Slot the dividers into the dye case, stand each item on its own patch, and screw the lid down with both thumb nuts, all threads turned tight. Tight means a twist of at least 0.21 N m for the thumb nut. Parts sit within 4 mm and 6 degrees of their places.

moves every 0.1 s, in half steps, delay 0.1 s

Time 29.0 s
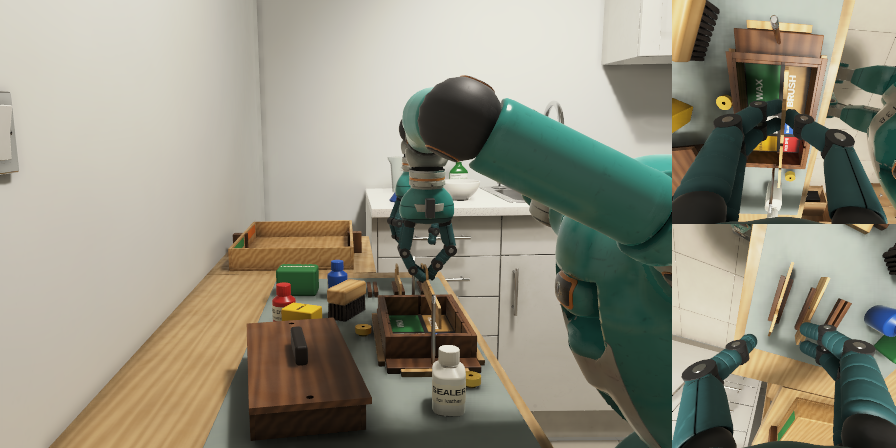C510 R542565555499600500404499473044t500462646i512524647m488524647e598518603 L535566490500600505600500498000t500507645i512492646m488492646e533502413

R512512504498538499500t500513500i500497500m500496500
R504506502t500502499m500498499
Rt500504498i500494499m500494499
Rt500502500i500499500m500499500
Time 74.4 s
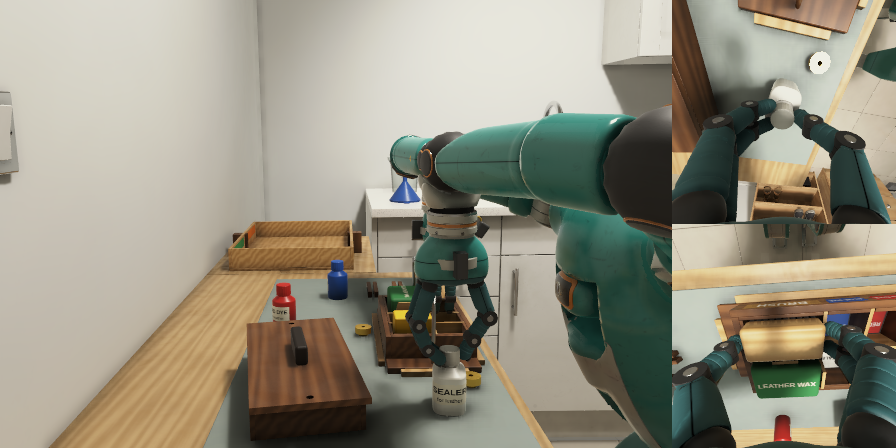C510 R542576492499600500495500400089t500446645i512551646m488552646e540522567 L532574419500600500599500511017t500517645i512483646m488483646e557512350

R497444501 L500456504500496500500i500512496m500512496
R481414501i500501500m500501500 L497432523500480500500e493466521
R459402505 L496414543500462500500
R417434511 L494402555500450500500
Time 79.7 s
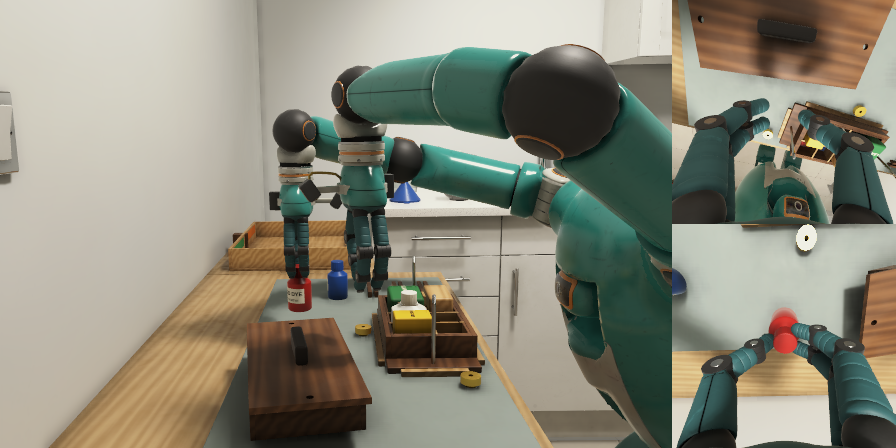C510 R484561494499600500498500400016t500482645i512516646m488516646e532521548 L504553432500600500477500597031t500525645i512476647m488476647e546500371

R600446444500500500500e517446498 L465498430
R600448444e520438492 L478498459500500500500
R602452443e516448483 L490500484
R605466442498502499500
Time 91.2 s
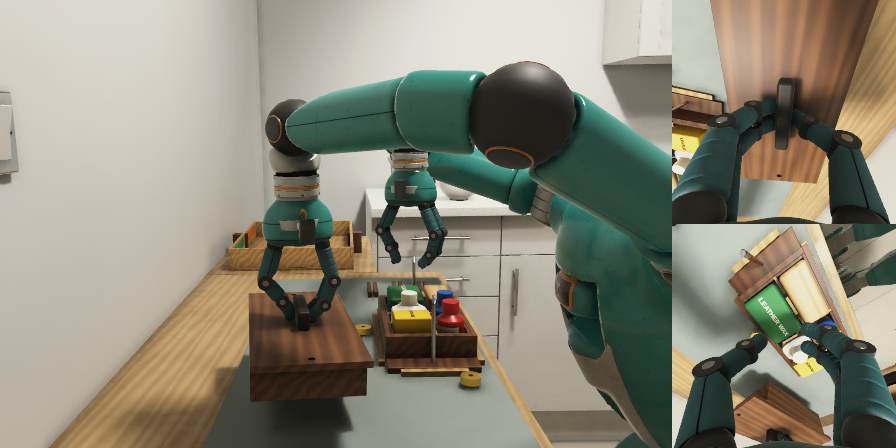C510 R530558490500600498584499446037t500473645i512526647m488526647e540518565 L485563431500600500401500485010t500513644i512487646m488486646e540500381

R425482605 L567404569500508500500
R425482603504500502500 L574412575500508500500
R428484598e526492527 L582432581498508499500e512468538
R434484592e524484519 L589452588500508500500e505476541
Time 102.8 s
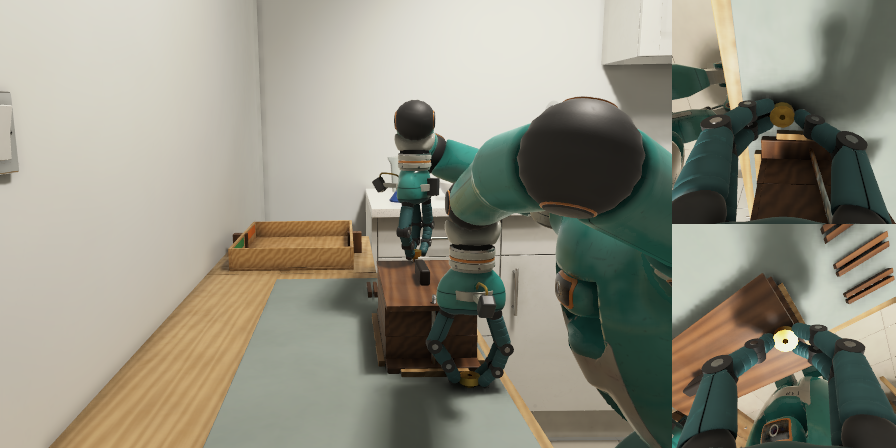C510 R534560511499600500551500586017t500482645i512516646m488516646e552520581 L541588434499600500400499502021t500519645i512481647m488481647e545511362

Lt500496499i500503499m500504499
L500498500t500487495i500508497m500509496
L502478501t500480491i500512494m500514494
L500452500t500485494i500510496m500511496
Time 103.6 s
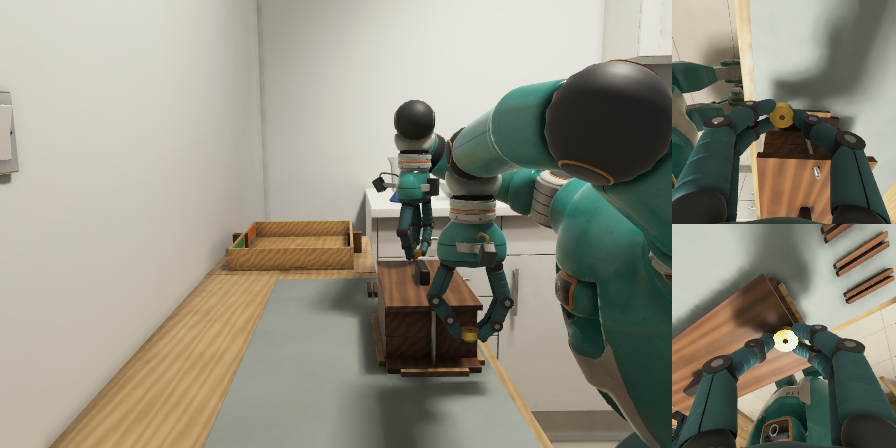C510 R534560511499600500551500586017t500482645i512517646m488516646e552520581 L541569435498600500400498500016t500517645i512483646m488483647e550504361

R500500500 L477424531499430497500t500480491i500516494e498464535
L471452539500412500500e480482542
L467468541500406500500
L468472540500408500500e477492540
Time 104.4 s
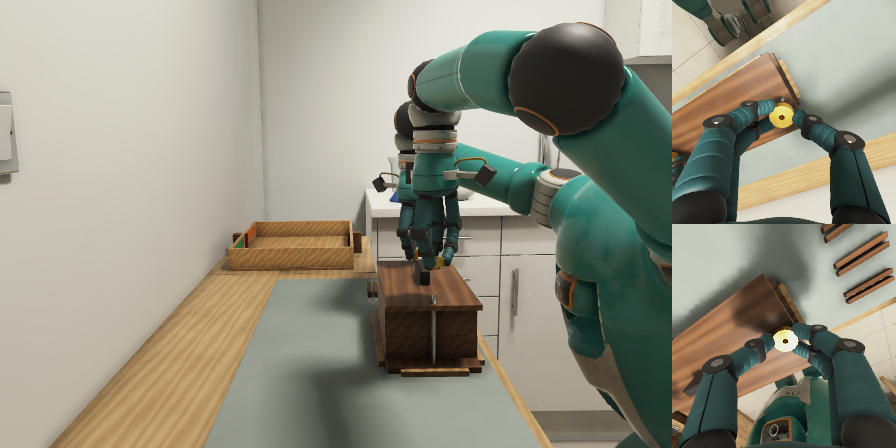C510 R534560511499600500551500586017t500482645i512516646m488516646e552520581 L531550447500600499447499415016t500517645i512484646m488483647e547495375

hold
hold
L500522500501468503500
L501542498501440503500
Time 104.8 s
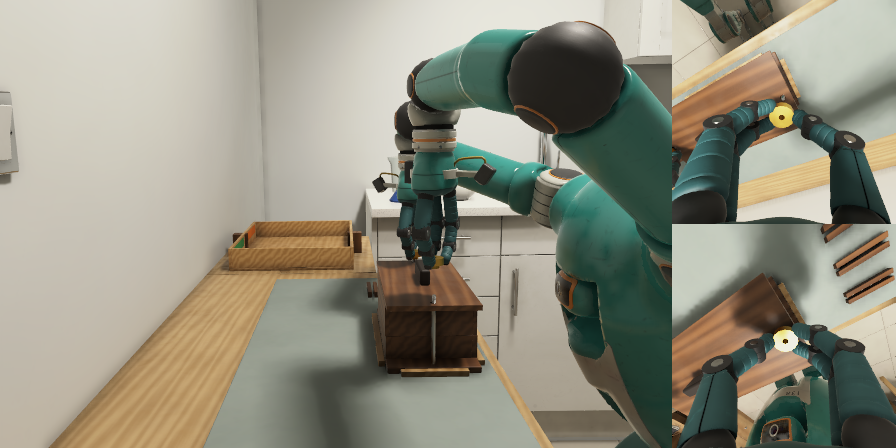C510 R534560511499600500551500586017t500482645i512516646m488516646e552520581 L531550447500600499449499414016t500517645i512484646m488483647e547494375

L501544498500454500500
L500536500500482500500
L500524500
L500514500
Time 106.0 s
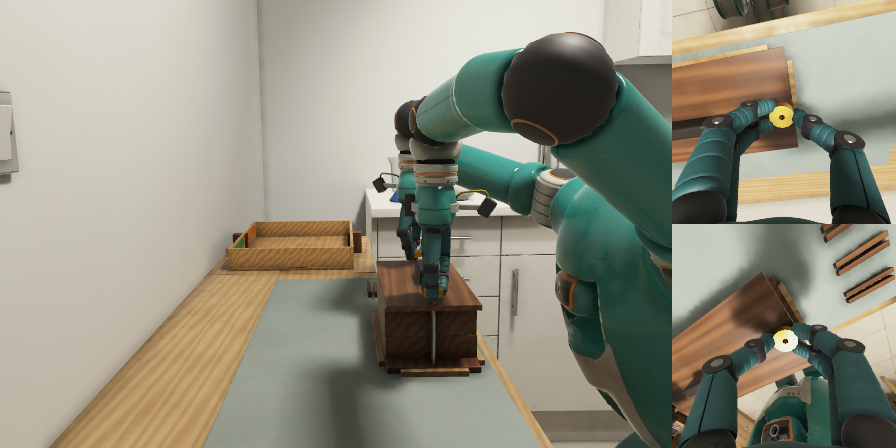C510 R534560511499600500551500586017t500482645i512516646m488516646e552520581 L531561447499600500475499403016t500517645i512484646m488483647e545497375

R500504500500514500500t500509497i500493498 L497504501500514500500t500486494
R500502500500550500500i500493498m500493497 L497504501500552500500i500511496m500511496
R498502499500592500500 L497504501500592500500e489518499
R497502501500612500500t500510496m500492497 L497504501498614499500t500487495i500510497
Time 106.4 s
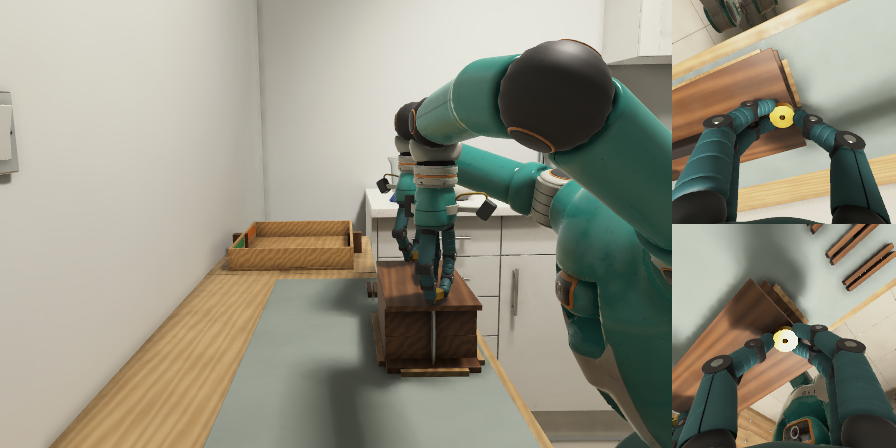C510 R534561511499600500566501575017t500482645i512517646m488516646e552520581 L531562447499600500458499409016t500517645i512484646m488484646e544498374

R499502502499616502500t500511496i500492497m500491497e512482504 L499504502498618499500
R499502502499616502500t500512495i500491497m500490497 L499504502500618500500e488520501
R499502502500618500500 L499504502500620500500
R499502502500618500500 L499504502499620502500
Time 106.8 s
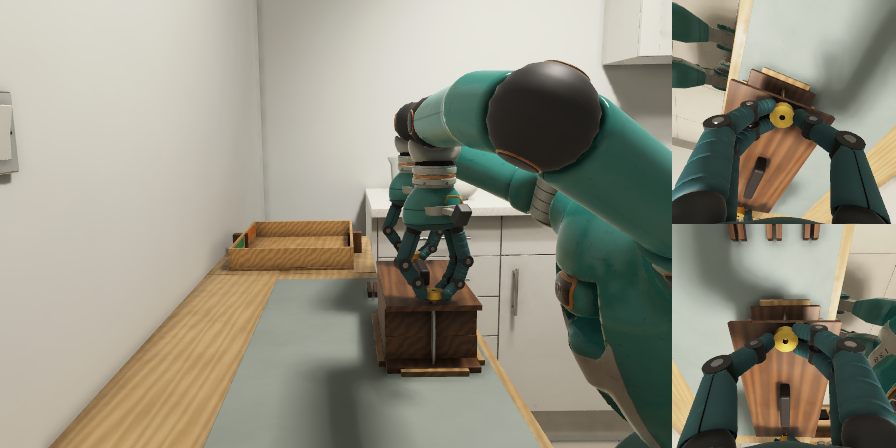C510 R534561511498600500600502501017t500482645i512517646m488516646e554517582 L531562448499600500404499471016t500517645i512484646m488484646e542502374

R501502503500616500500t500507497i500494498m500493498e509484500 L500504500498618499500
R501502503499616502500t500509497i500493498m500492498 L500504500498618499500e490518502
R501502503499618502500t500510496i500492497m500491497 L502504501498620499500
R502502501500616500500t500512496i500491497m500490497 L502504501500620500500
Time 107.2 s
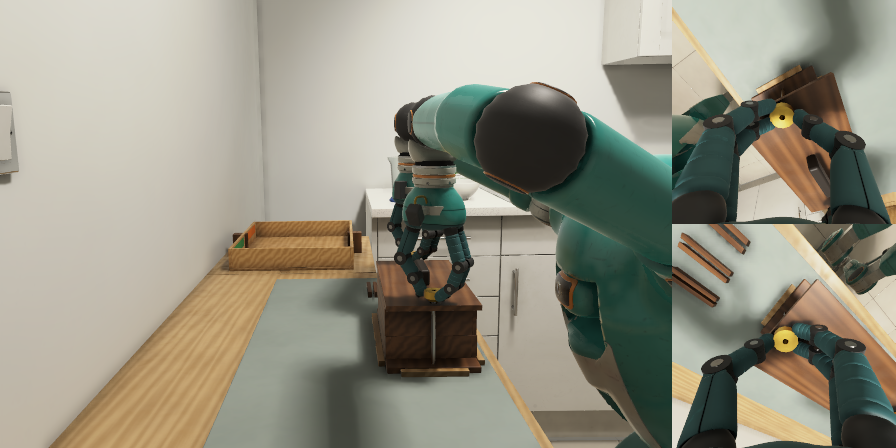C510 R534561512498600501566501425018t500482645i512517646m488517646e556513582 L531562448499600500416499554016t500517645i512484646m488484646e539507374

R502502501500616500500 L500504500500620500500
R502502501500618500500e509484500 L501504498500618500500e490522502
R502502501499618502500 L501504498497620501500
R502502501499616502500 L501504498497620501500m500510497
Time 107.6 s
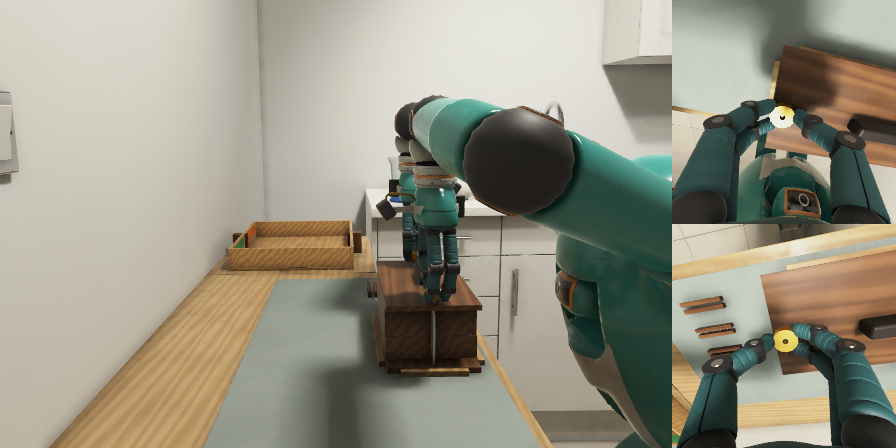C510 R534561512499600501475500403017t500482645i512517646m488516646e557511582 L531562448499600500497500600017t500518645i512484646m488484646e537512374

R502502501500618500500t500509496i500493498m500492497e507486499 L501504498498620499500e491522500
R501502498500616500500t500510496i500492498m500491497 L501504498498618499500
R501502498500616500500t500511496i500491497m500490496 L499504497500618500500
R501502498499616502500e508486497 L499504497500618500500t500487495e490524502
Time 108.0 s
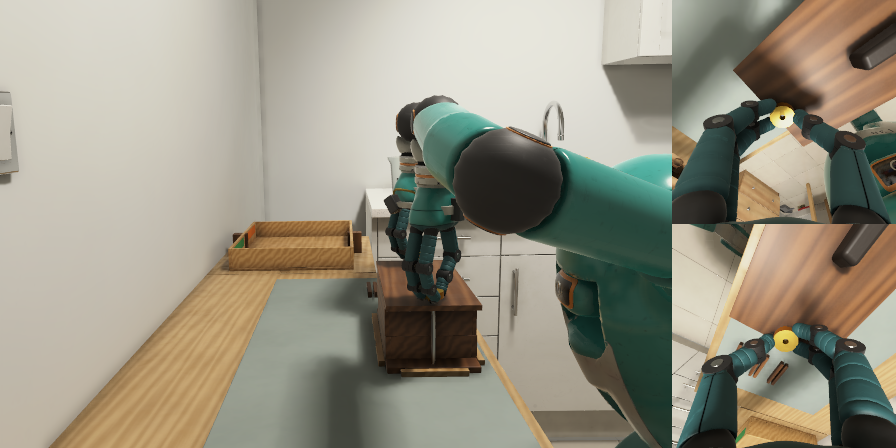C510 R535561512498600501411499455017t500482645i512517646m488516646e559508582 L532562448498600499575502567017t500517645i512484646m488484646e535516375

R501502498499618502500 L499504497498620499500
R500502500499618502500 L499504497498620499500i500509497e496514500
R498502499498616499500 L497504496498618499500e501500498
R498502499500616500500 L497504496500618500500
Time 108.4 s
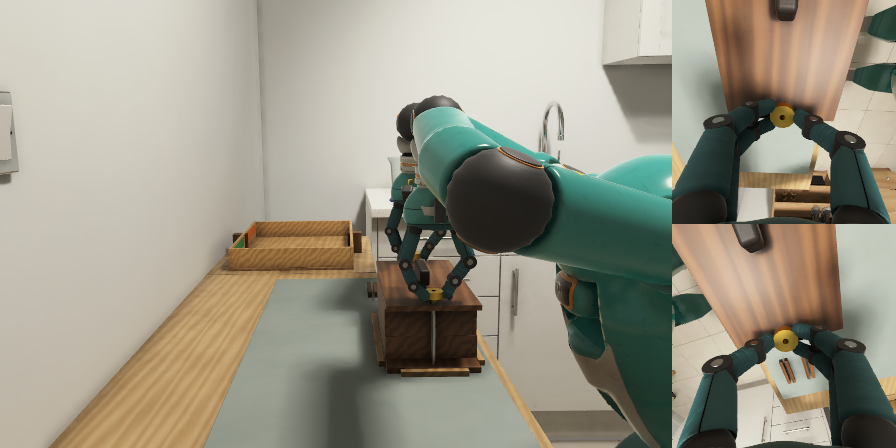C510 R535561511498600501408498539017t500482645i512517646m488516646e560505581 L532562448499600500599501486017t500518645i512484646m488484646e533521376

R498502499499618502500 L497504496500618500500e501504498
R498502499499618502500e509484496 L496504498498620499500e501496498
R498502499499610502500 L496504498497612501500
R498502499500568500500 L498504499500570500500
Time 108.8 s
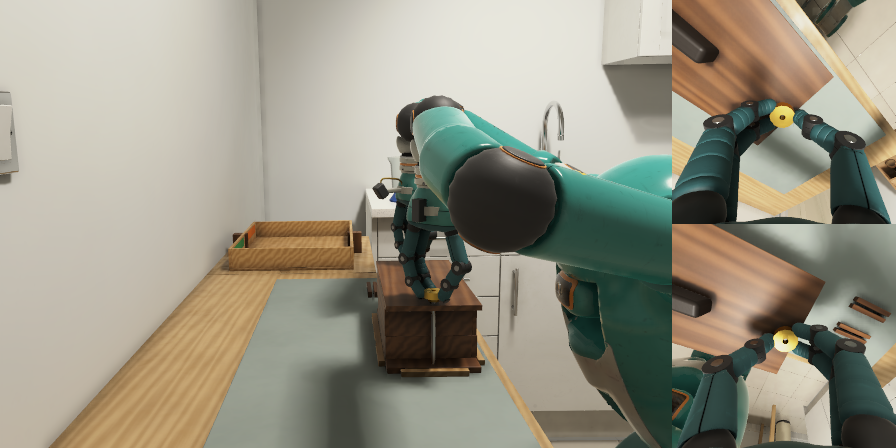C510 R534561511498600500459499591017t500482645i512517646m488516646e561502580 L532562447499600500562501422017t500518645i512484646m488484646e534521375

R500502500500526500500 L498504499500528500500
hold
hold
R500500500500500500500t500509497i500494498m500493498 Lt500490497i500507498m500507498
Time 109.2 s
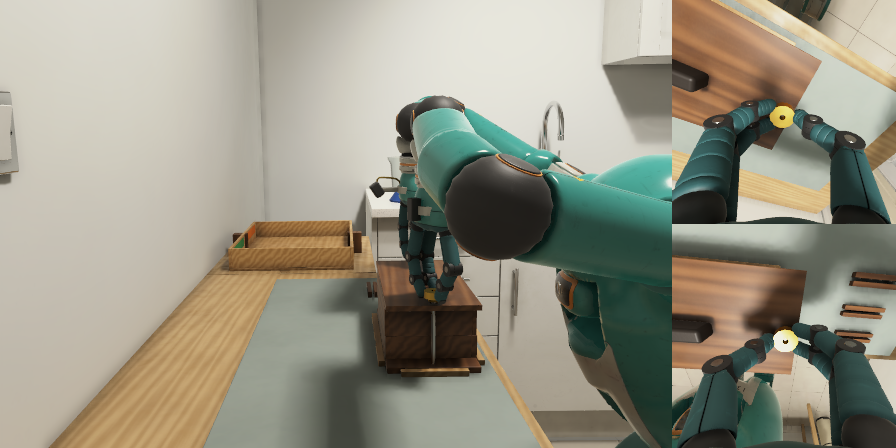C510 R534561511498600501490499599017t500482645i512517646m488516646e562501580 L531562447499600500535500406017t500518645i512484646m488484646e533522375

Rt500503499i500498499m500498499 Lt500497499i500502499m500503499
R500500500500492500500t500499500i500501500m500501500 L498502499498494499500t500501500i500499500m500499500
R500498500501476498500t500498500i500502500m500502500 L498502499498478499500t500502500i500498500m500498500
R499498502501440498500t500497500i500503500m500503500 L498502499500440500500t500503500i500497500m500497500e506484497
R499498502500404500500 L498500499502404501500t500503500i500496500m500496500
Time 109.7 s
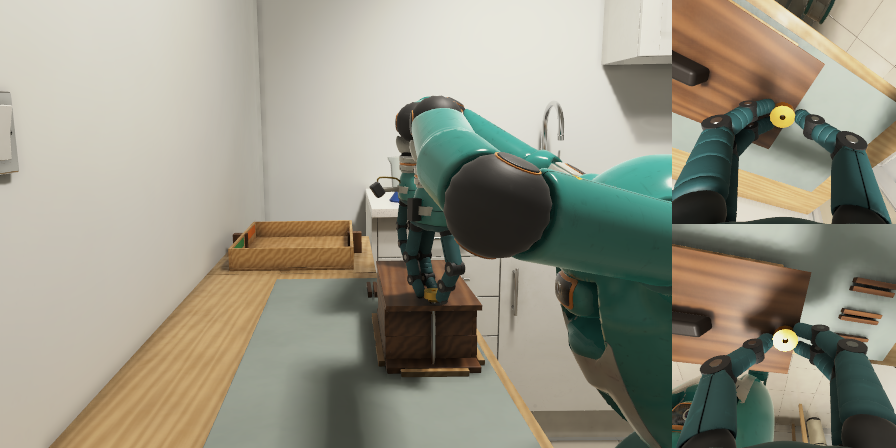C510 R534561511499600501477499597022t500480645i512519646m488518646e561502580 L531562447499600499546500411021t500520646i512481647m488482647e533522376

R499498502500388500500t500498500e498508504 L499498502502388501500t500503500m500497500
R499498502501384498500 L501500503500386500500
R499498502501382498500i500501500m500501500 L501500503500384500500m500499500e509474500
R499500502501384498500i500501500 L500500500500384500500
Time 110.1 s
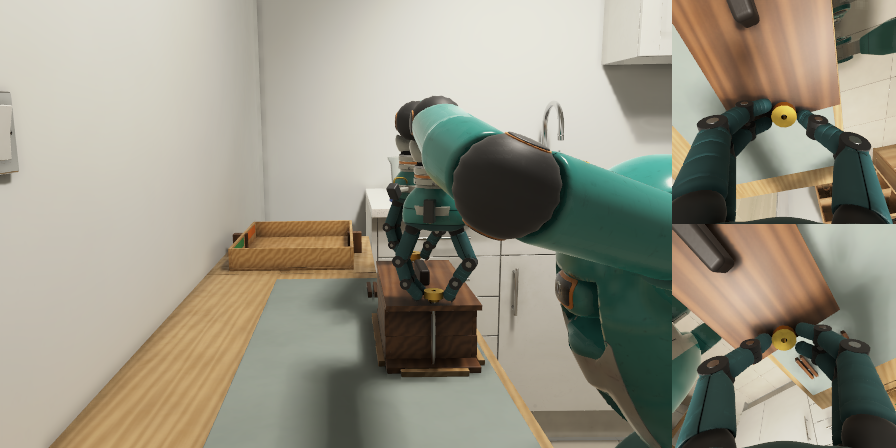C510 R534560511499600501419498559026t500478645i512521646m488520646e560504581 L531562448499600499593501462027t500523646i512478647m488479647e535517375

R500500500500384500500i500501500m500501500 L500500500502386501500
R500500500500384500500e495510502 L500500500502386501500e512476495
R500500500501384498500m500501500 L500500500502384501500
R500500500501384498500 L500500500500384500500
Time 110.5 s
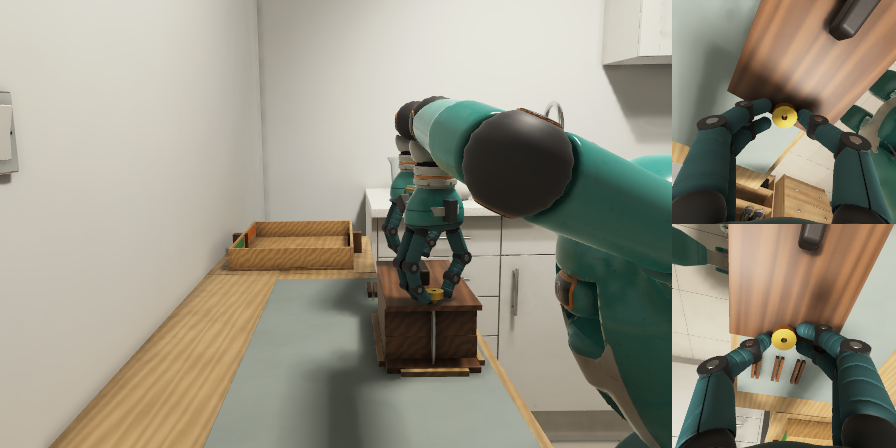C510 R534560512498600501406499467027t500477645i512522646m488521646e559507582 L531562448498600499584502554028t500523646i512478647m488478647e537512374

R500502500501384498500t500499500e493512501 L500500500500386500500e512478499
R498500499500384500500 L500500500502386501500
R500500500500382500500 L500500500502384501500
R500500500501384498500e493512501 L500500500500384500500e511478501
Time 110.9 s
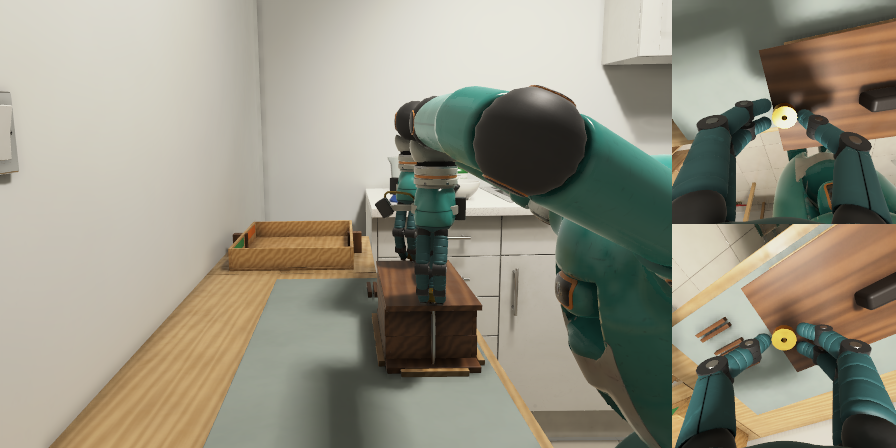C510 R534560511498600500463500407028t500477645i512522646m488522646e558510582 L531562448498600500515501599028t500523646i512478647m488478647e539508374

R500500500501384498500 L500500500500384500500
R500500500500384500500 L500500500502384501500
R500500500500384500500e493512501 L500500500502386501500e513476500
R500500500500384500500 L500500500500386500500
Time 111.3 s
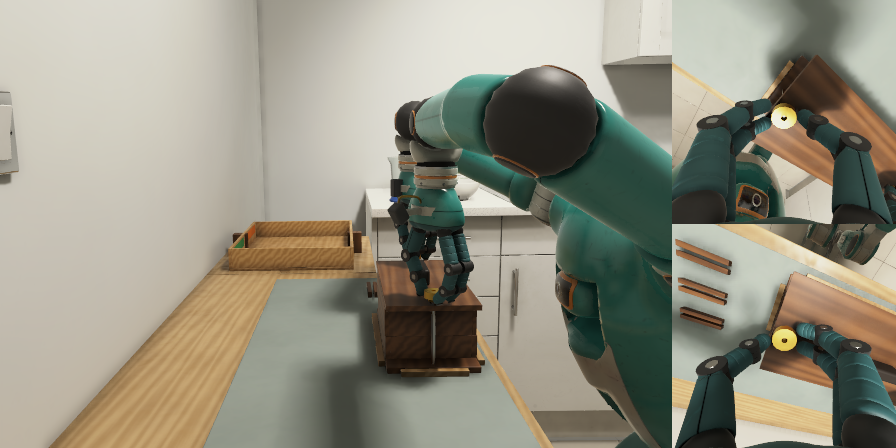C510 R534560511499600500546501411028t500476645i512522646m488522646e556513582 L531562448498600500436499576028t500523646i512478647m488478647e541503374

R500500500500384500500 L500500500500386500500
R500502500503384499500e492512498 L500500500502386501500e514478503
R500500500503384499500 L500500500502384501500
R501500498500384500500 L500500500500384500500
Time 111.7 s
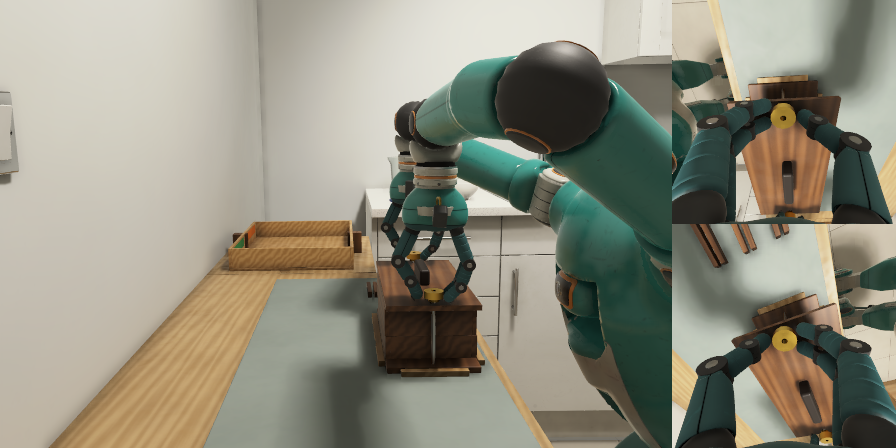C510 R534560512499600501597502477028t500476645i512522646m488522646e554516582 L531562448498600499400498503028t500523646i512478647m488478647e544498375

R500500500500384500500e494514499 L500500500500386500500
R500500500501384498500 L500500500502386501500e504494500
R500500500501384498500 L500500500502384501500
R500500500500392500500 L500500500500392500500
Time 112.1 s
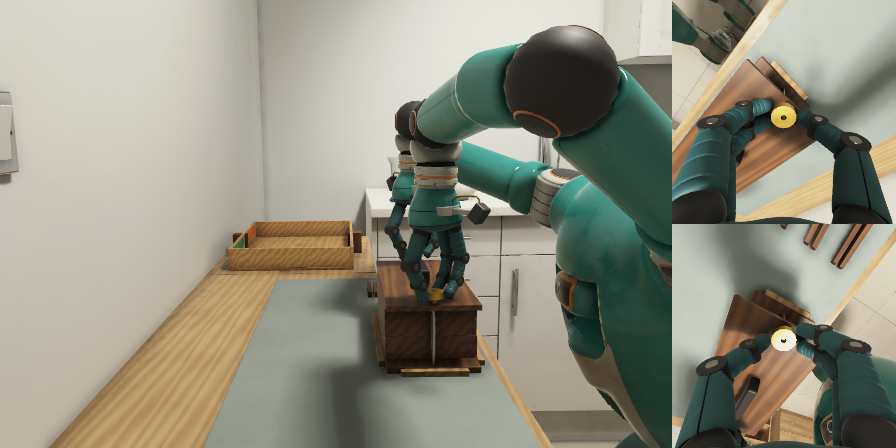C510 R534560511499600501581501559028t500476645i512522646m488522646e553519581 L531562448498600499432498427028t500523646i512478647m488478647e546495375

R500502500500432500500 L500498500500432500500
R500500500500474500500 L500500500
R500500500
R500500500 L500500500500500500500
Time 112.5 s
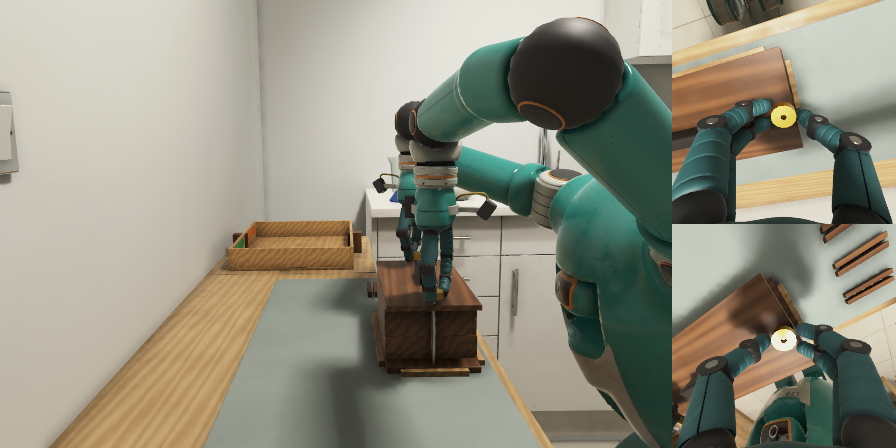C510 R534560511499600500551500586028t500476645i512522646m488522646e551522581 L531562448499600499467499406028t500523646i512478647m488478647e547493376

hold
Rt500504500i500496500m500497500 Lt500495500i500504500m500505500
R500500500500502500500t500505500i500495500m500496500 L501500498500502500500i500505500
R497500501500504500500t500505500 L501500498500504500500t500495500i500505500m500505500
R499500502500504500500t500499500i500495500m500496500 L502498501500506500500t500500499i500505500m500506500
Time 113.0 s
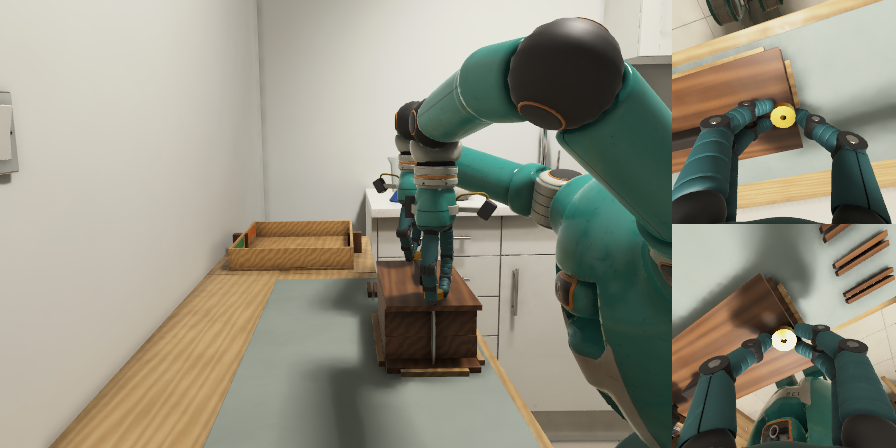C510 R534560511499600500551500586024t500479646i512519647m488520646e552522581 L531562448499600499467499406022t500520646i512481647m488481647e547493376

R499502502500504500500t500499500i500495500m500499500 L502498501t500497499i500502499m500503499
R500502500500506500500i500495500m500501500 L500498500500504500500t500491497i500505498m500506498
R500500500500514500500t500502499i500499500m500499500 L501498498500512500500t500489496i500505497m500506497
R501500498500550500500t500507498i500498499m500496499e506486501 L500498500500550500500i500505498e497506496
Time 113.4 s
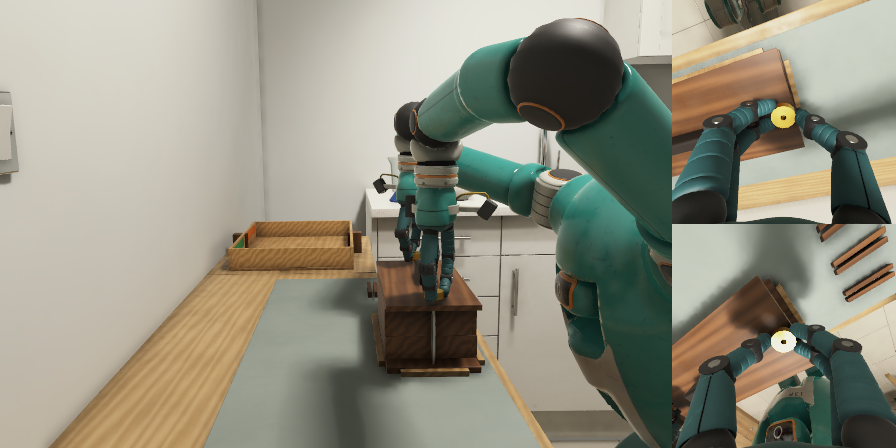C510 R534560512499600500555500583022t500478646i512515647m488519646e552522581 L531562447499600499463499407018t500519645i512483646m488483647e547493376

R501500498500590500500t500509497i500495497m500494498 L502498501500592500500i500506498m500507497
R500500500500612500500t500506498i500495498 L502498501500610500500t500490497i500505499
R500500500499616502500t500507498i500494498m500494498e508482502 L502498501498614499500t500489496i500506498m500508497e488518496
R501500498499616502500t500507498i500493498m500493498 L502498501498616499500t500487496i500507498m500509497
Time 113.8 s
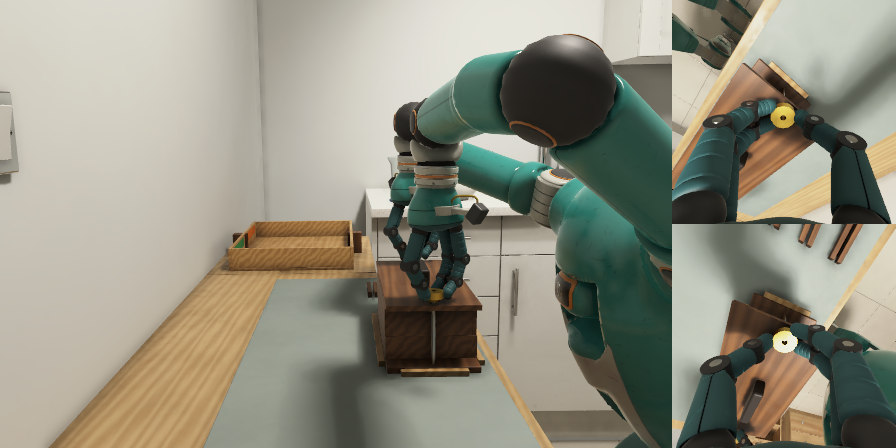C510 R534561512499600501595501532018t500481645i512515646m488518646e553519582 L531562448498600500414498449018t500519645i512484646m488484646e545497375

R501500498499616502500t500509497i500492497m500492498 L502498501498616499500t500486495i500508498m500510497
R500500500500618500500t500510496i500491496m500491497e507484499 L503498499500616500500
R500500500500616500500t500511496i500490496m500491497 L503498499500614500500e490520497
R499498497499616502500 L503498499498616499500
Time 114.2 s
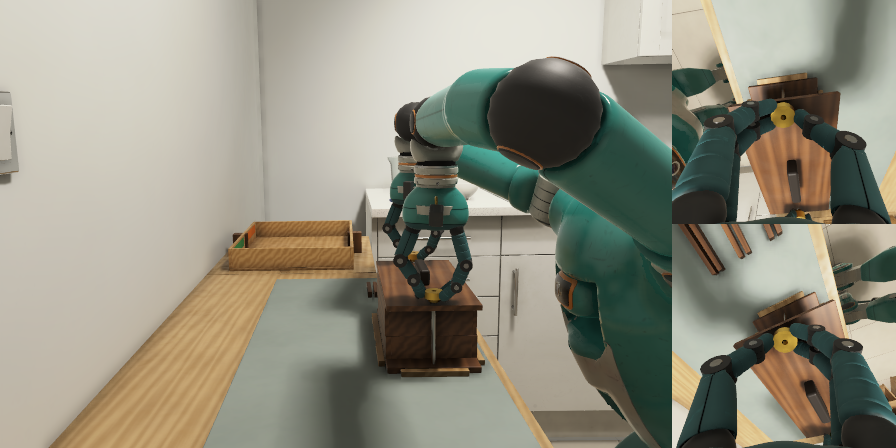C510 R534561512499600501591501459017t500481645i512514646m488517646e555516582 L531562448498600500402499521017t500519645i512484646m488484647e542502374

R498498499499618502500 L503500499498616499500e488520501
R498500499499618502500m500491497 L501500498498616499500
R498500499499618502500 L501498498498616499500e491518500
R497500501499616502500e511482501 L501498498498614499500
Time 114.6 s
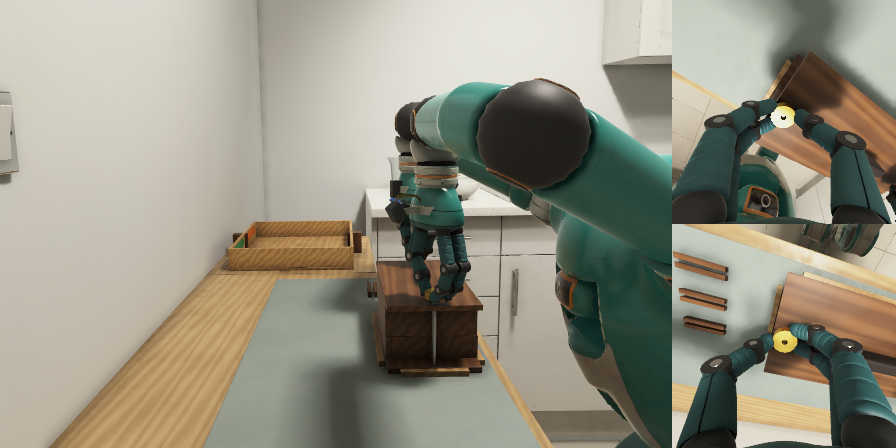C510 R534561511499600501528501404017t500481645i512514646m488517646e556513582 L531562448498600500451500587017t500519646i512485646m488484647e540506374

R497500501500616500500 L501498498500614500500
R497500501500616500500 L501500498500616500500
R499500502500618500500 L501500498498616499500e490522502
R499500502501618503500e508484497 L499498497498616499500
